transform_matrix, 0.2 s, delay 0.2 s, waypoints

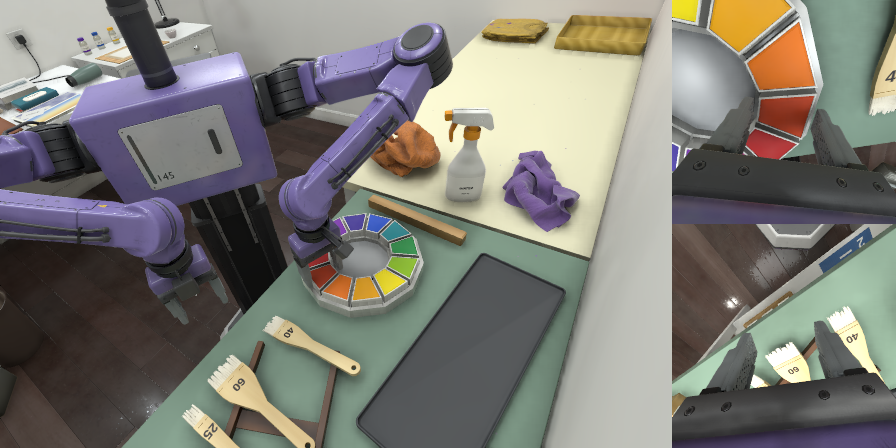R 382 -45 983, 0 0 -100, -22 97 0, 67. L 343 195 919, 0 0 -100, 26 -96 0, 67. Base. Camera 852 141 1534, -71 14 -69, 30 94 -12
right matrix: -0.975 -0.223 -0.003 0.382 -0.223 0.975 0.003 -0.045 0.002 0.003 -1.000 0.983; gripper: 0.067
left matrix: 0.964 0.264 0.001 0.343 0.264 -0.964 -0.001 0.195 0.000 0.002 -1.000 0.919; gripper: 0.067
base: 0.000 0.000 0.000

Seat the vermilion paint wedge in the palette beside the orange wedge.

right matrix: -0.974 -0.225 0.002 0.381 -0.225 0.974 -0.003 -0.045 -0.002 -0.004 -1.000 0.983; gripper: 0.068
left matrix: 0.968 0.250 0.001 0.343 0.250 -0.968 0.000 0.195 0.001 0.000 -1.000 1.009; gripper: 0.094
base: 0.000 0.000 -0.001
